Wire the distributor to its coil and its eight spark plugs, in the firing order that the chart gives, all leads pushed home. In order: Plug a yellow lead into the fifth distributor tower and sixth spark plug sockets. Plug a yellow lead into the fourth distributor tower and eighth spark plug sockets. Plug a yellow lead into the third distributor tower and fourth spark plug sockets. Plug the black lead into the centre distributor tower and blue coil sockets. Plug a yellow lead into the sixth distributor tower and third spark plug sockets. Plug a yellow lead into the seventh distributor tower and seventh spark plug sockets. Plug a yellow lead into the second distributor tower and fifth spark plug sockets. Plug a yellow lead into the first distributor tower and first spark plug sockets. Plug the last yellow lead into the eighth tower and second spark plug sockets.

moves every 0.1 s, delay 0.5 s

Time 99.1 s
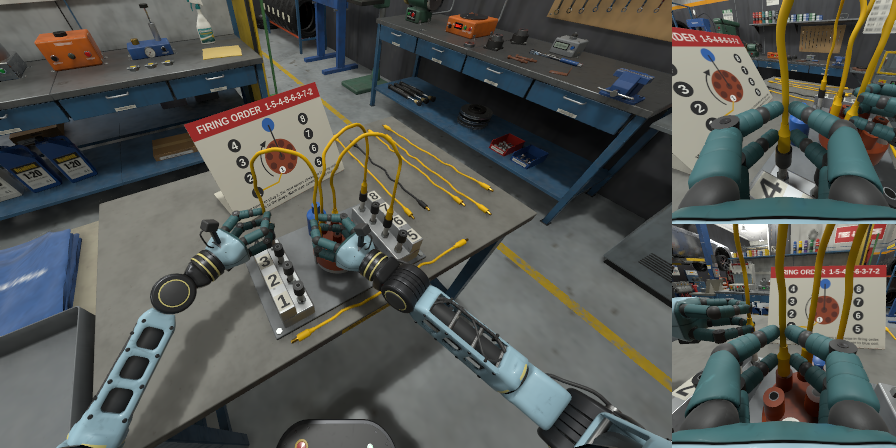C549 R495607342426500567567500574005t518488629i519510628m481514630r481486630e590612251 L464606347555505583583498445005t518512630i519491628m481487630r481514630e418614226 E500549

R507499493 L495497491r500499500
R515497486 L490495483
R522494479 L485492475
R531487474499499499500 L478486467500501501500
R536481471498498498500 L474480464499503501500
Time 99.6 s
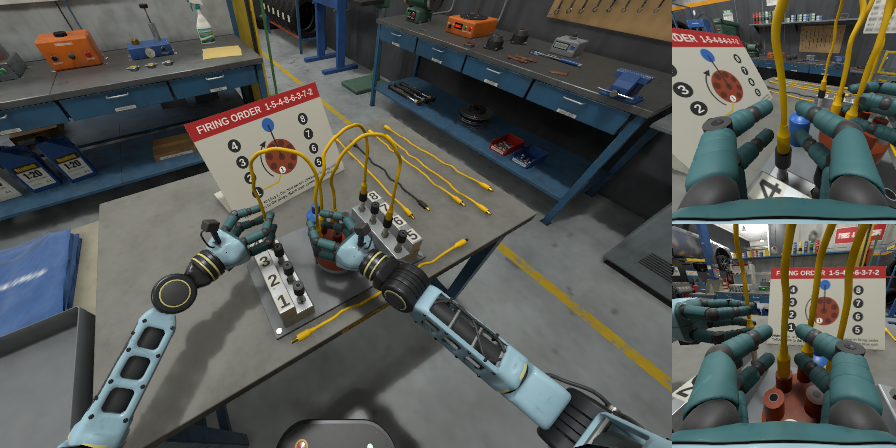C549 R495606342426499567567500574022t518481631i519519631m481520631r481481632e590612251 L464606347555505583584498445022t519519631i519481631m481481631r481519631e418614227 E500549

R538481476495496494500 L471481468497508503500
R536485484493495491500 L472485478495512504500
R529492496491494489500 L477494492495515505500
R521499506490494488500t500494500i500505500m500505500r500494500e537447530 L483501504494516505500t500506500i500495500m500494500r500506500
R516503513490494487500i500506500m500506500r500493500e527450534 L490505511494515505500t500507500i500494500m500493500r500507500
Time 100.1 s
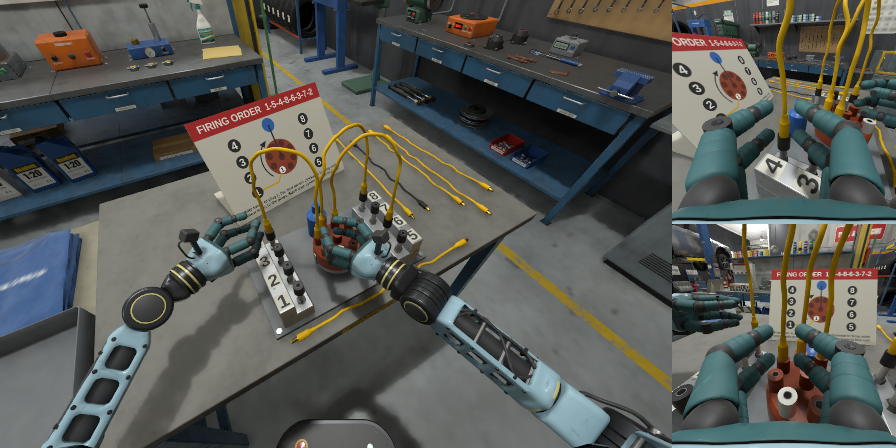C549 R504604335426501567567500574021t518481631i519519631m481519631r481482631e597610245 L457603337555505583583498445021t519518631i519481631m481482631r481518631e414610219 E500549

R514505516490495487500 L494506513494514506500
R514504514490494486500 L499505512494513508500
R514503511491494486500 L501504510493511510500
R514501507492495487500 L503502507493509510500
R512500504493496490500 L503501505494507509500
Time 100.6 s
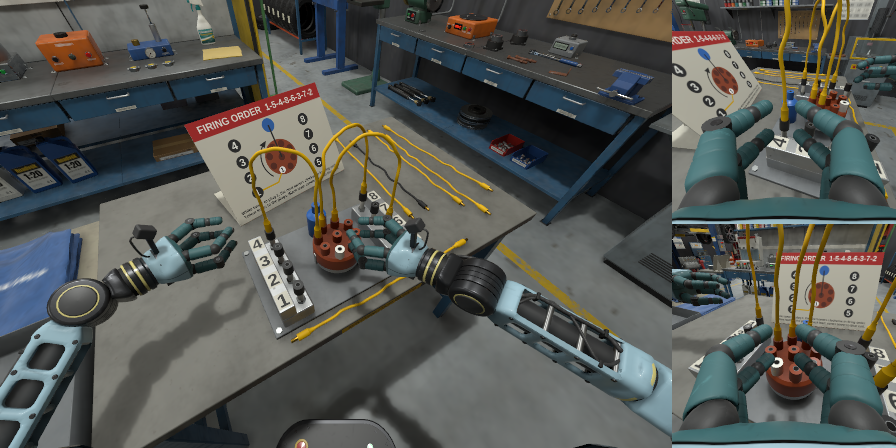C549 R517600331422519560561500579026t518479631i519521631m481521631r481480631e617592248 L447599332569515570571499430025t519521631i519479631m481480631r481520631e403603216 E500549

R508499502496497494500
R504499500498498497500 L501499500498502503500
hold
hold
hold
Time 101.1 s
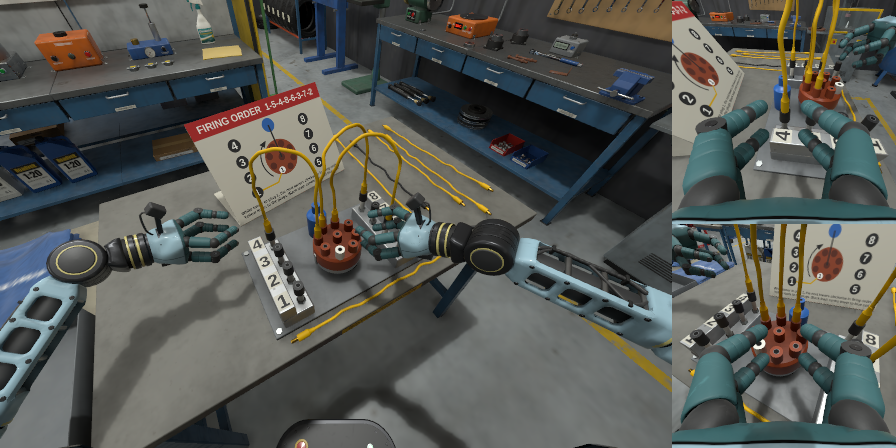C549 R523602336424542550555500584033t518475631i519525631m481525631r481475631e622577258 L448602336578531555558499418034t519525631i519475631m481475631r481525631e394597230 E500549

hold
hold
L501500499
hold
L501499499
L501499499
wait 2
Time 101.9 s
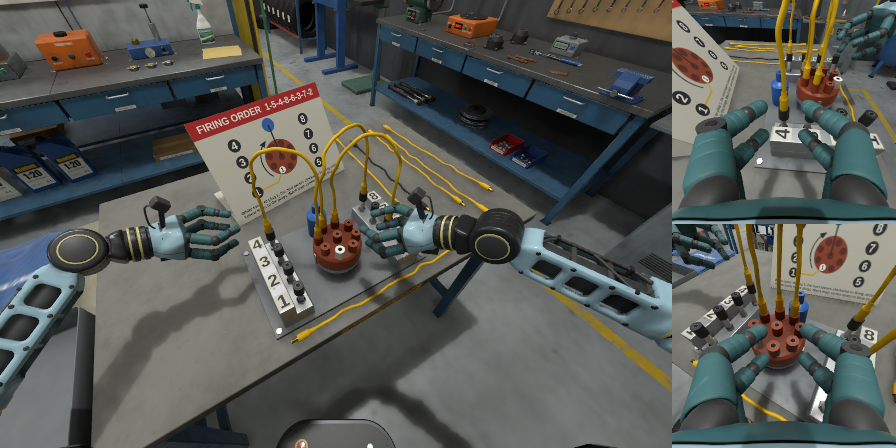C549 R524602337425547547553500585033t518475631i519525631m481525631r481475631e622575259 L448602337578535552556499417034t519525631i519475631m481475631r481525631e392595234 E500549

hold
B500497502
B500493504
B499489507
B499485509
L502499498 B500481511
B500478512
R501500500 B500475514
B500472517
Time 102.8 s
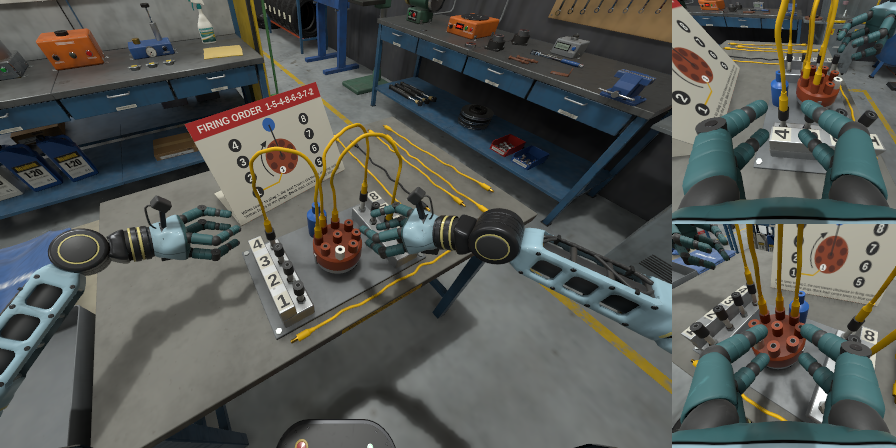C549 R524602337425547547553500585033t518475631i519525631m481525631r481475631e623575259 L448602337578535552556499417034t519525631i519475631m481475631r481525631e393595234 E500549

B500468519
B500464521
B500461523
B500458525
B500455527
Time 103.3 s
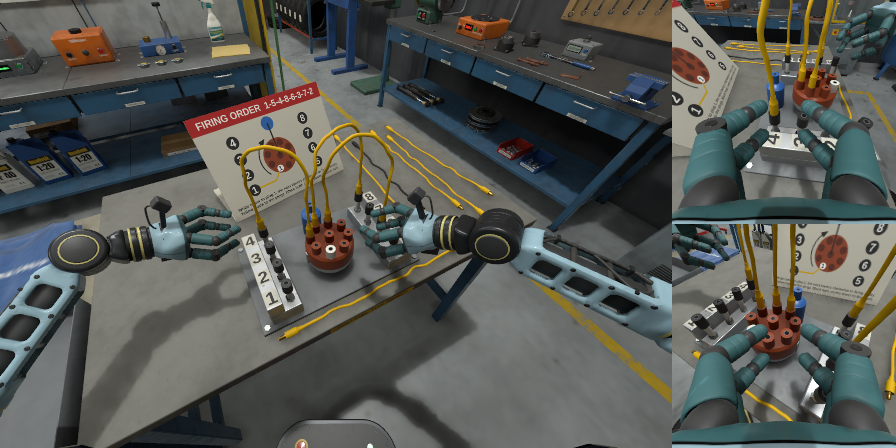C549 R524602337425547547553500585033t518475631i519525631m481525631r481475631e622575259 L448602337578535552556499417034t519525631i519475631m481475631r481525631e392595234 E500549

B500452529
B500450530
B501447531
B501444533
B501441535
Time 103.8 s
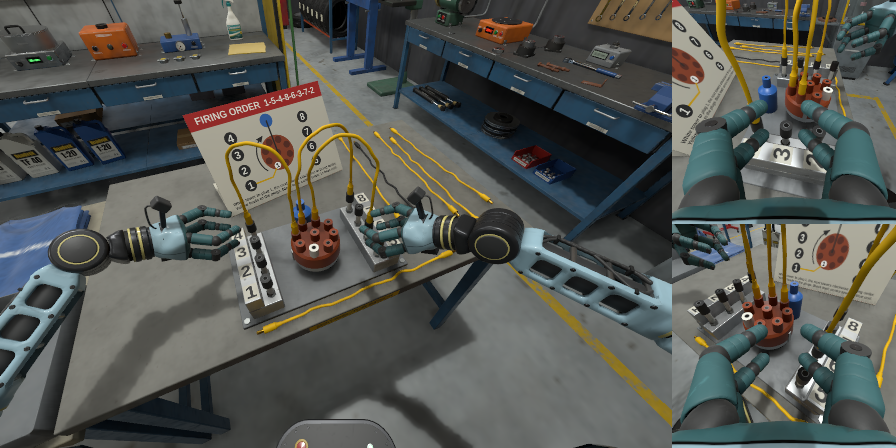C549 R524602337425547547553500585033t518475631i519525631m481525631r481475631e622575260 L448602337578535552556499417034t519525631i519475631m481475631r481525631e392595234 E500549

B500439536
B501437537
B501435538
B501433540
B501432541
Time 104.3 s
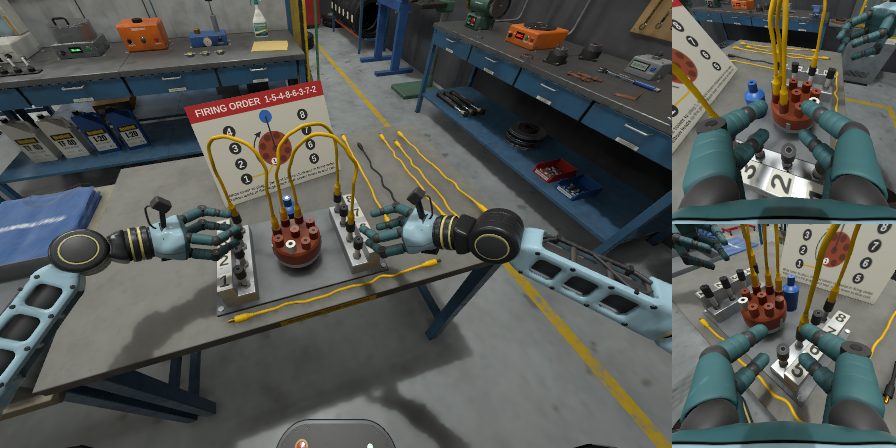C549 R524602337425547547553500585033t518475631i519525631m481525631r481475631e622575260 L448602337578535552556499417034t519525631i519475631m481475631r481525631e392595234 E500549

B501430541
B501429542
B502427543
B502426544
B501426544
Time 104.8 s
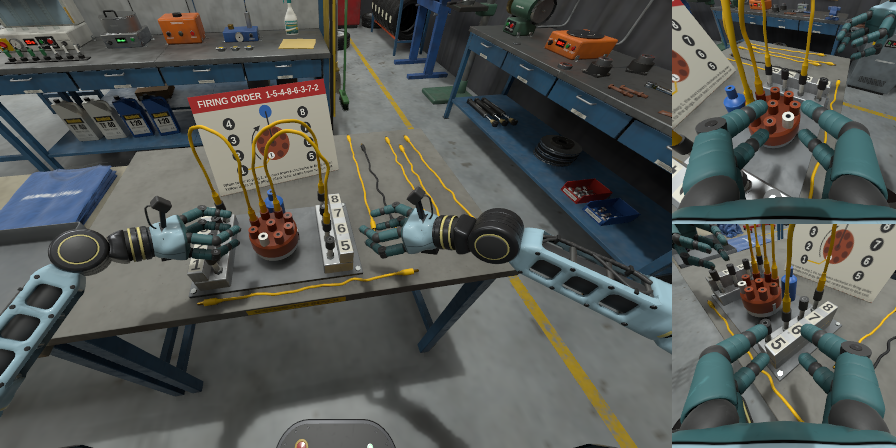C549 R524602337425547547553500585033t518475631i519525631m481525631r481475631e625575262 L448602337578535552556499417034t519525631i519475631m481475631r481525631e395595232 E500549

B501426544
B502425545
B502424545
B501424545
B501424545
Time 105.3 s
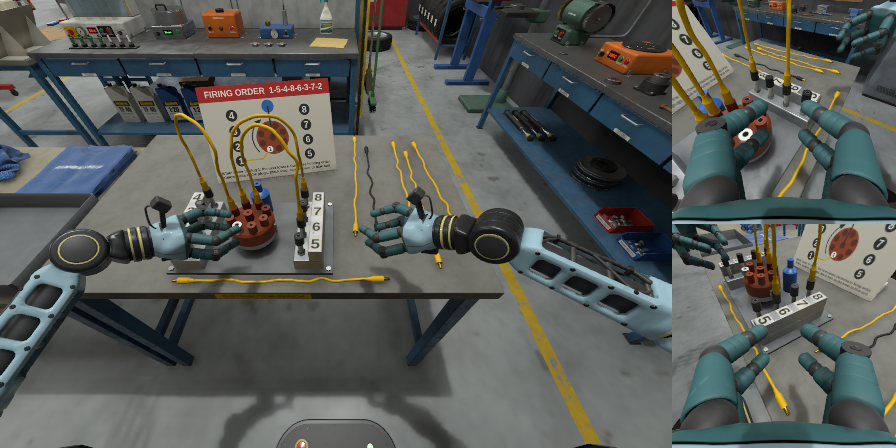C549 R524602337425547547553500585033t518475631i519525631m481525631r481475631e622575260 L448602337578535552556499417034t519525631i519475631m481475631r481525631e392595234 E500549

B502425545
B502425544
B501426544
B501426543
B501427543
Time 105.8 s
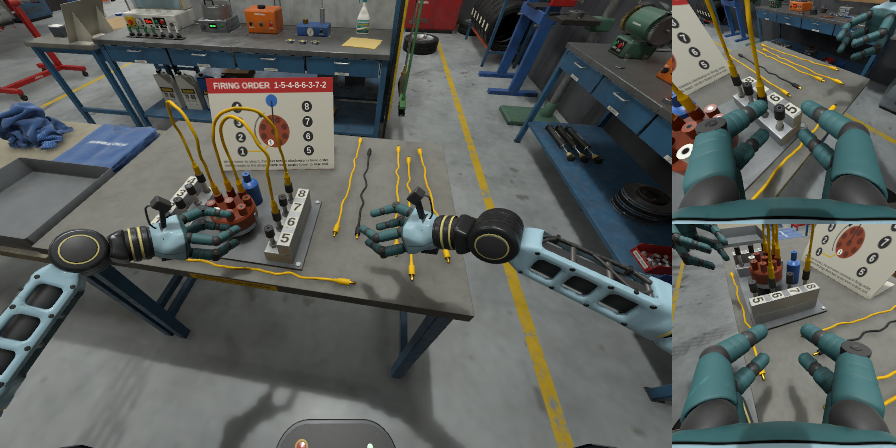C549 R524602337425547547553500585033t518475631i519525631m481525631r481475631e622575260 L448602337578535552556499417034t519525631i519475631m481475631r481525631e392595234 E500549

B501429542
B501431541
B502432540
B502433540
B501435539
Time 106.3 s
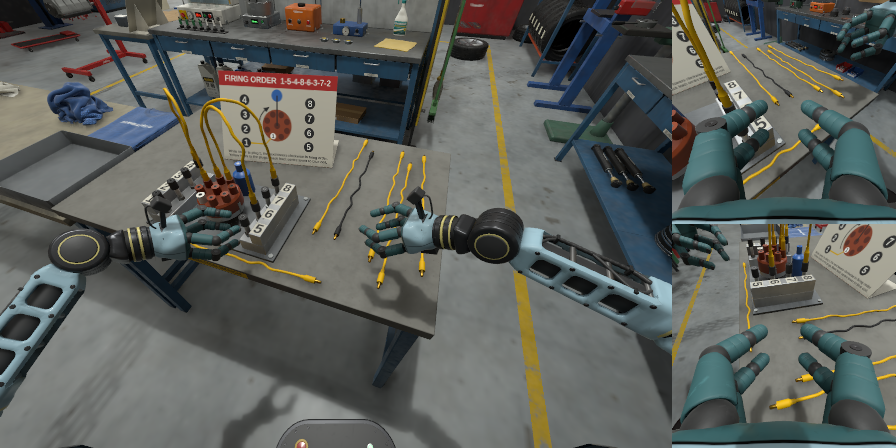C549 R524602337425547547553500585033t518475631i519525631m481525631r481475631e622575260 L448602337578535552556499417034t519525631i519475631m481475631r481525631e392595234 E500549

B500437537
B500439536
B501441535
B501444533
B501447531
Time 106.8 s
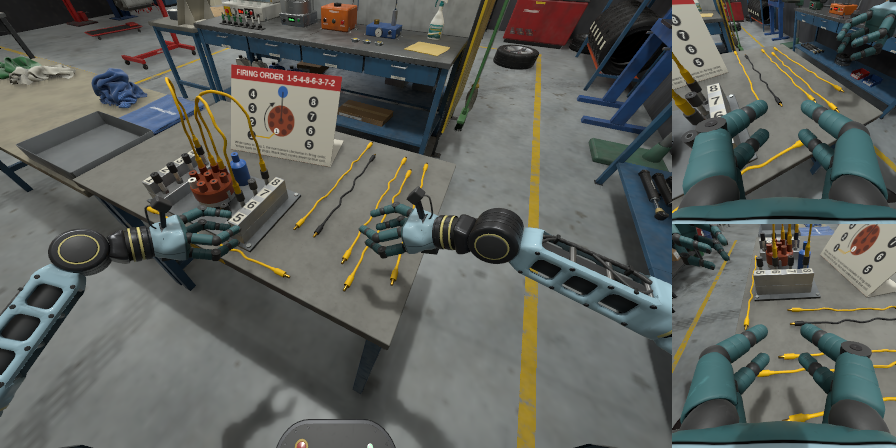C549 R524602337425547547553500585033t518475631i519525631m481525631r481475631e622575260 L448602337578535552556499417034t519525631i519475631m481475631r481525631e392595234 E500549

B500450530
B500452529
B500455527
B500458524
B500462522
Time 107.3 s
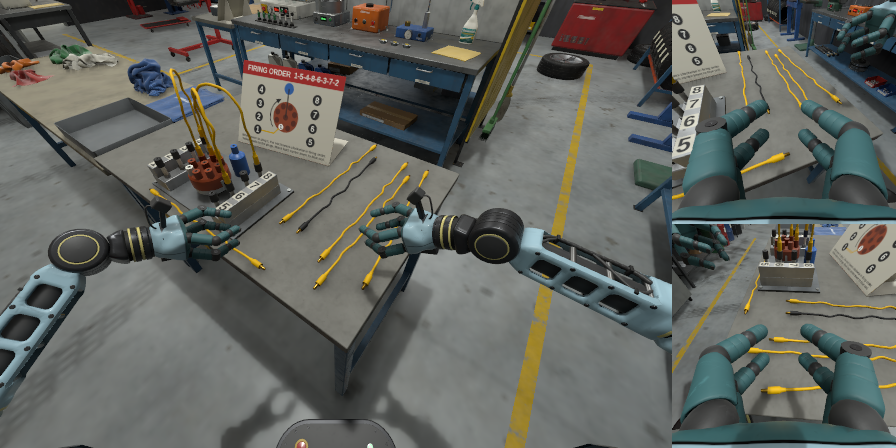C549 R524602337425547547553500585033t518475631i519525631m481525631r481475631e622575260 L448602337578535552556499417034t519525631i519475631m481475631r481525631e391595234 E500549

B500465521
B500468519
B500471517
B500475515
B500479513
